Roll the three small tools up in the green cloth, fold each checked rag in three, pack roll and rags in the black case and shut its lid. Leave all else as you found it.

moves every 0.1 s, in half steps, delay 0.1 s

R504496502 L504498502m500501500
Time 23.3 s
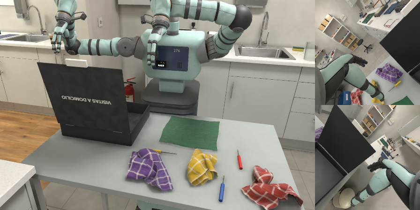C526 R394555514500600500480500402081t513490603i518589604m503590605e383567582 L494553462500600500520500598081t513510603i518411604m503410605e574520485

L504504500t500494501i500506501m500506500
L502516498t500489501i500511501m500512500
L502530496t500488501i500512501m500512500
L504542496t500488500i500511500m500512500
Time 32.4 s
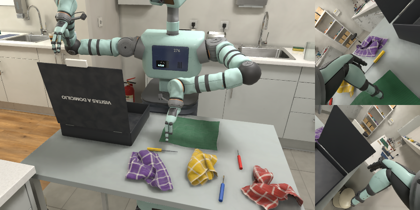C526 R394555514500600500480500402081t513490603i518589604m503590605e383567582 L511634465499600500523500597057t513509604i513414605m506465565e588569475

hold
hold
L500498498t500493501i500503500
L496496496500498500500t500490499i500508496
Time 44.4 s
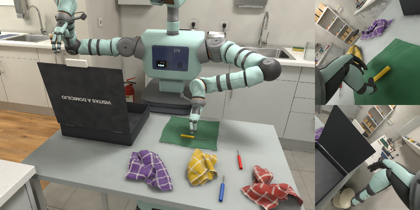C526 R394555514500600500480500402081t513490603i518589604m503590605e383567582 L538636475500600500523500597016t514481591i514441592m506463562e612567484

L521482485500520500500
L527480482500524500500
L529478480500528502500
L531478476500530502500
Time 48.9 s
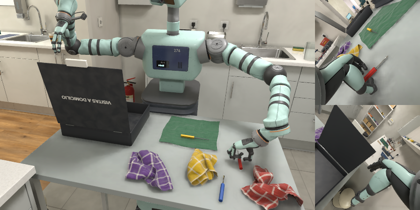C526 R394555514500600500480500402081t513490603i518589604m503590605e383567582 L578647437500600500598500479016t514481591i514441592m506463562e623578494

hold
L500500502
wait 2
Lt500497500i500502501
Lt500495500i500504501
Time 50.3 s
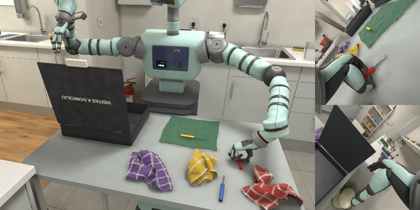C526 R394555515500600500480500402081t513490603i518589604m503590605e383567582 L578647437500600500598500480005t514474591i515450592m506463562e623579494

Lt501498498i501502498m500500497
hold
Lt500497499i500503499m500500497
Li500503500m500500497
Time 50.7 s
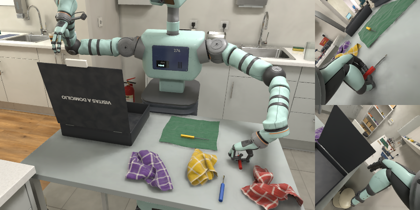C526 R394555514500600500480500402081t513490603i518589604m503590605e383567582 L578648437500600500598500479004t515474589i516451590m506463560e623579494

hold
Lm500500497
L502492502
L502486502t501496499i501503499m500500498
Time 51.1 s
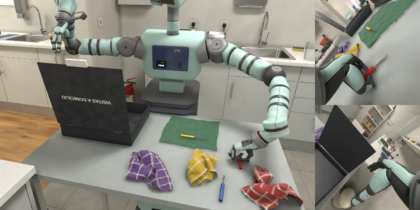C526 R394555514500600500480500402081t513490603i518589604m503590605e383567582 L578647437500600500598500479004t514474590i515451591m506463556e623578494

L500482500
L500482502
L502482502
L502482502
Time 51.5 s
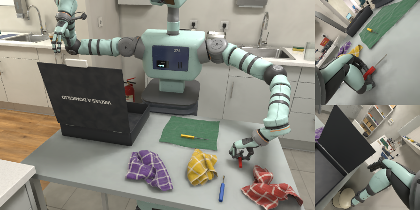C526 R394555514500600500480500402081t513490603i518589604m503590605e383567582 L578644437500600500598500479004t515473590i516451591m506463555e624577494

L500482502
L500482502
L500482502
L502482502
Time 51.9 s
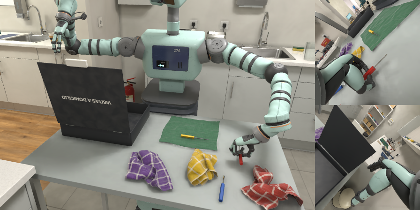C526 R394555514500600500480500402081t513490603i518589604m503590605e383567582 L578641437500600500598500479004t515473590i516451591m506463555e624575494

L502482502
L500484502
L500490502
hold
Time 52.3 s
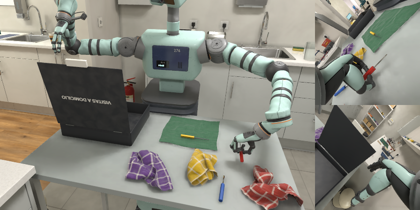C526 R394555514500600500480500402081t513490603i518589604m503590605e383567582 L578638437500600500598500479004t515473590i516451591m506463555e625573494

hold
L498496506500496500500
L493494510500492500500
L489492513500486500500
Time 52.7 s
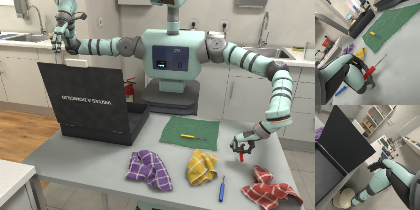C526 R394555514500600500480500402081t513490603i518589604m503590605e383567582 L578637437500600500598500482004t515473590i516451591m506463555e626573495

L485490517500482500500
L481488523500480500500
L476488527500476500500
L476488529500474502500
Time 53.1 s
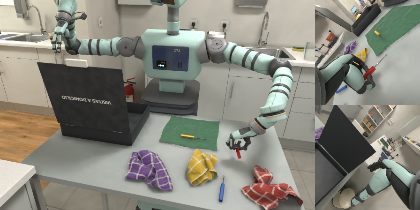C526 R394555514500600500480500402081t513490603i518589604m503590605e383567582 L574636441500600500600500496004t515473590i516451591m506463555e630570499

L476488529500474502500
L476488527500474500500
L476488525500474500500e509474511
L476488527500472500500
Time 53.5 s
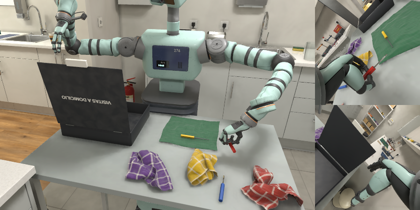C526 R394555514500600500480500402081t513490603i518589604m503590605e383567582 L568634447500600500599500517004t515473590i516451591m506463555e634564503

L476488527500474500500
L476488527502474502500
L476488529502474502500
L476488529500474500500
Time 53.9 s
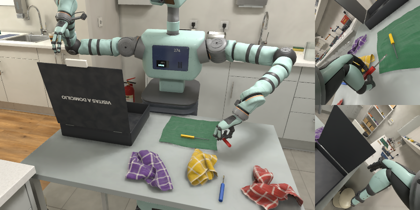C526 R394555514500600500480500402081t513490603i518589604m503590605e383567582 L562632453500600500593500537004t515473590i516451591m506463555e635560505

L476490529500474500500
L476494529500474500500
L478500529500474500500
L478502531500474500500
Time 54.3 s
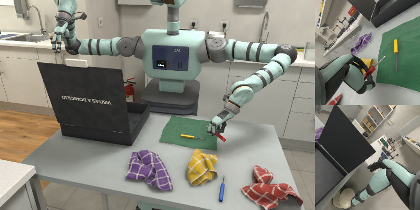C526 R394555514500600500480500402081t513490603i518589604m503590605e383567582 L557631459500600500584500555004t515473590i516451591m506463555e635559505

L478504533500472500500
L478504531500472502500
L480504531500472502500
L480504531500472500500
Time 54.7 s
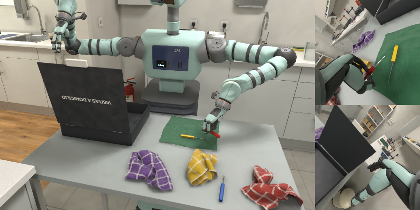C526 R394555514500600500480500402081t513490603i518589604m503590605e383567582 L552632466500600500571500571004t515473590i516451591m506463555e634563504

L480506531500474500500
L478504531500474500500
L478504531500472500500
L480504531500472500500e473532474
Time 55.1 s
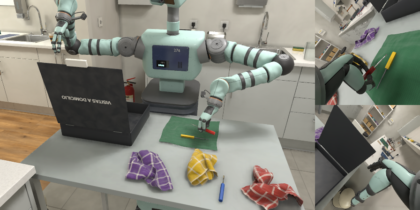C526 R394555514500600500480500402081t513490603i518589604m503590605e383567582 L547634472500600500554500584004t515473590i516451591m506463555e631571500

L480504533500474500500e468532472
L478506533500474500500e465542474
L480508531500474500500e465568486
L480514527500478500500e466574494
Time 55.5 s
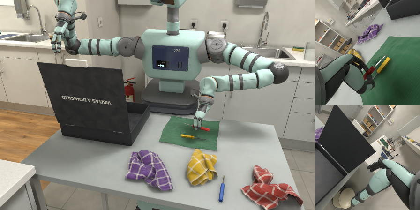C526 R394555514500600500480500402081t513490603i518589604m503590605e383567582 L542635479500600500536500593004t515473590i516451591m506463555e624581495

L482524525500484500500
L487532519500492500500
L491536512
L496530506
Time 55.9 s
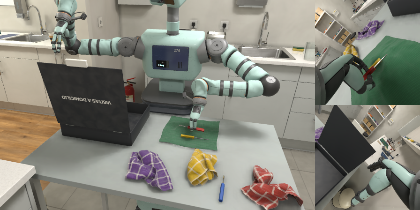C526 R394555514500600500480500402081t513490603i518589604m503590605e383567582 L538642483500600500526500596004t515473590i516451591m506463555e618592495

L500520504
L502510504
hold
hold
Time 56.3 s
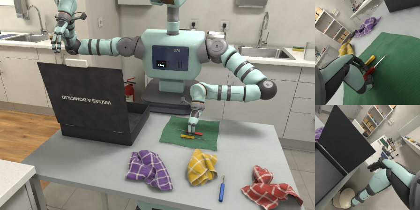C526 R394555514500600500480500402081t513490603i518589604m503590605e383567582 L538646484500600500527500596004t515473590i516451591m506463555e618595496

hold
L502496500500498500500t501498500i500502499
Lt500501500i500501500
Li500499500
Lt500502500i500498500
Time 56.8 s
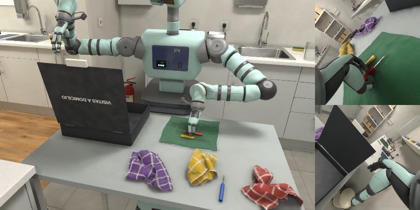C526 R394555514500600500480500402081t513490603i518589604m503590605e383567582 L538646484500600500526500597004t515474590i516451591m506463555e618595496

Lt500502500i500497500
Lt500504500i500495500m500500501
Lt499505500i499493500m500500504
Lt499503500m500500505
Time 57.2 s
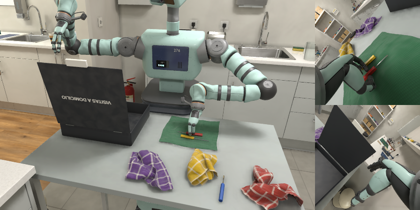C526 R394555514500600500480500402081t513490603i518589604m503590605e383567582 L538646484500600500526500597010t515477590i516447591m506463556e618595496

Li499496500m499500505
hold
Li499499500m500500502
hold
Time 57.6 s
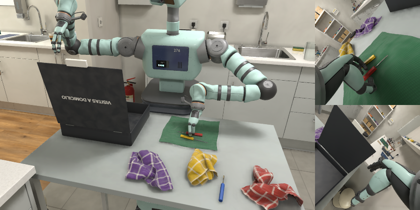C526 R394555514500600500480500402081t513490603i518589604m503590605e383567582 L538646484500600500526500597014t514479590i515442591m505463561e618595496

Lm500500501
hold
L500496502
L500492502
L502484500
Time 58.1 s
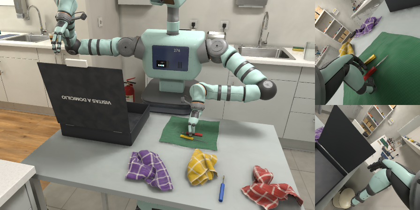C526 R394555514500600500480500402081t513490603i518589604m503590605e383567582 L537645484500600500526500597014t514479590i514442591m505463562e618595496

L502476500
L502468500
L500462496
L500468494e497476486
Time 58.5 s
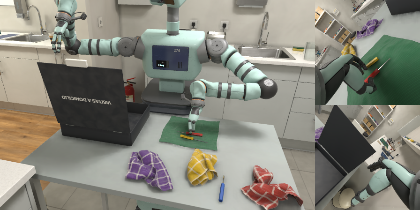C526 R394555514500600500480500402081t513490603i518589604m503590605e383567582 L537640484500600500526500597014t514479590i514442591m505463562e618591494

L502484498
hold
hold
L503490490500496500500t500501500
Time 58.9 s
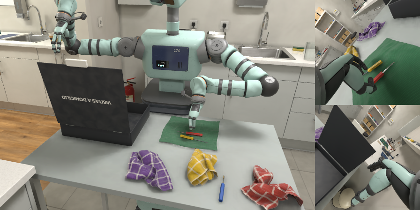C526 R394555514500600500480500402081t513490603i518589604m503590605e383567582 L537637483500600500526500597014t514479590i514442591m505463562e618589493

L503480480500492500500
L506472468500488500500
L508464458500484500500
L509454446500478500500
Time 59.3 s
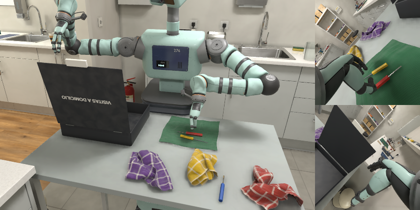C526 R394555514500600500480500402081t513490603i518589604m503590605e383567582 L538633477500600500519500598015t514480590i514442591m505463562e617585491

L510450438498474500500
L512460439498472502500
L513474443498470506500
L513484445498470506500
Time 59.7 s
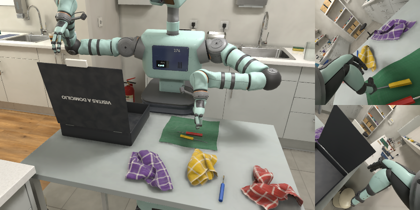C526 R394555514500600500480500402081t513490603i518589604m503590605e383567582 L540624463499600500498500600015t514480590i514442591m505463562e615578488

L513490445496470506500
L511492447496470506500
L511490447496470506500
L513490447498470508500
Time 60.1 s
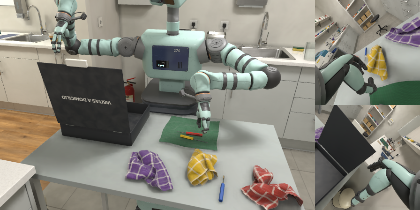C526 R394555514500600500480500402081t513490603i518589604m503590605e383567582 L542622451495600497475501597015t514480590i514442591m505463562e613577486

L513492447498470508500
L513492447496470506500
L513490447496470506500
L513490447496470506500
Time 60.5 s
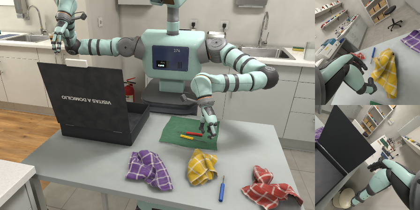C526 R394555514500600500480500402081t513490603i518589604m503590605e383567582 L545621438491599494453501588015t514480590i514442591m505463562e609576484

L511490447496472506500
L511492447496472506500
L513498449496470506500
L511506451496470506500
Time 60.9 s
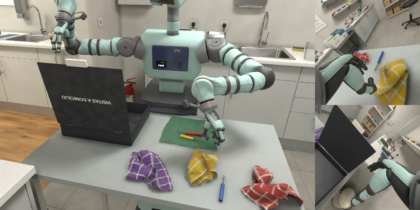C526 R394555514500600500480500402081t513490603i518589604m503590605e383567582 L547619425488599489434500575015t514480590i514442591m505463562e603576481

L511514451494470504500
L511518451494470502500
L509520450494470504500
L509520452494470504500
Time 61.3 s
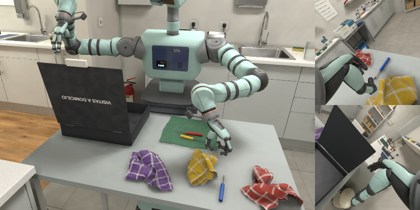C526 R394555514500600500480500402081t513490603i518589604m503590605e383567582 L549623413488598483418500557015t514480590i514442591m505463562e594579478

L509520454494470502500
L508516458494474502500
L508512466494480502500
L505510476496486502500
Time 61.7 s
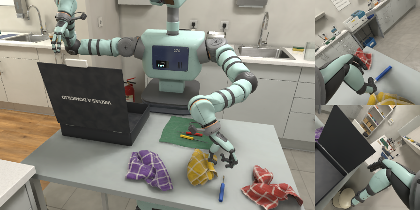C526 R394555514500600500480500402081t513490603i518589604m503590605e383567582 L551628403491597478408500538015t514480590i514442591m505463562e583580476

L505506484498490502500
L504500492498494500500
L502498500498498500500
hold
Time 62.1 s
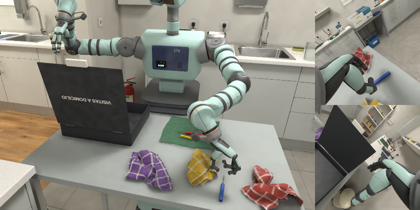C526 R394555514500600500480500402081t513490603i518589604m503590605e383567582 L551629399492597476405500532015t514480590i514442591m505463562e580580476

hold
L504502502
L504506502
L502512502
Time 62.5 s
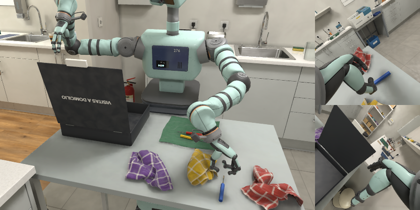C526 R394555514500600500480500402081t513490603i518589604m503590605e383567582 L551630399492597476405500532015t514480590i514442591m505463562e580581476

L504518502
L504524502
L504528502
L504530502500498500500
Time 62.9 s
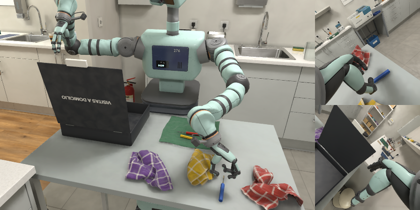C526 R394555514500600500480500402081t513490603i518589604m503590605e383567582 L551635399492597476405500532015t514480590i514442591m505463562e578583477

L506530502
L504530504
L502528504
L504524502
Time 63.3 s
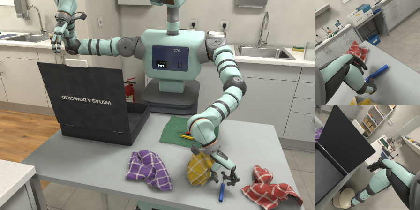C526 R394555514500600500480500402081t513490603i518589604m503590605e383567582 L552643399492597476405500531015t514480590i514442591m505463562e576587478

L502520502
L502514502
L502508502
hold
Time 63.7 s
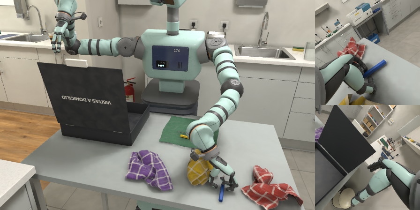C526 R394555514500600500480500402081t513490603i518589604m503590605e383567582 L552647399492597475405500531015t514480590i514442591m505463562e574588478

L502502504
hold
Lt500500501m500500501
Lt500498501i500502501
Lt500495501i500504501
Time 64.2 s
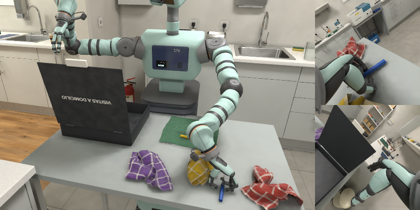C526 R394555515500600500480500402081t513490603i518589604m503590605e383567582 L552647399492597475405500531014t514480590i514442591m505463562e574588478

Li500505500
Lt500496500i501505500
Li501505500
Lt500498500i501505500
